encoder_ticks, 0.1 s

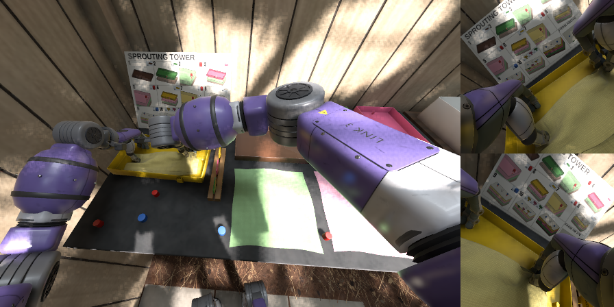R joints 107 3 -103 77 44 -81 103, 572 65 30, 1 0 -100, 95 -31 1, 2, tips 15 30 124, 21 45 124, 5 48 125, -12 47 122. L joints 58 30 -17 89 38 -72 -3, 605 237 27, 2 0 -100, -95 31 -2, 48, tips 15 -12 124, 21 -75 126, 4 -75 125, -13 -76 122. Torso joints 407. Base. Camera 168 -16 481, 61 -13 -78, -21 -98 0
3267,2082,878,2930,2551,1129,3223,2,15,30,124,21,45,124,5,48,125,-12,47,122,2712,2388,1850,3056,2483,1233,2013,48,15,-12,124,21,-75,126,4,-75,125,-13,-76,122,407,0,0,2048

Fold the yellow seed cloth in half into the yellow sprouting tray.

3267,2081,878,2928,2551,1130,3222,0,16,39,122,20,40,122,5,45,124,-12,47,122,2709,2387,1851,3056,2483,1238,2012,46,15,-15,125,21,-75,125,4,-75,125,-13,-76,122,407,0,0,2048
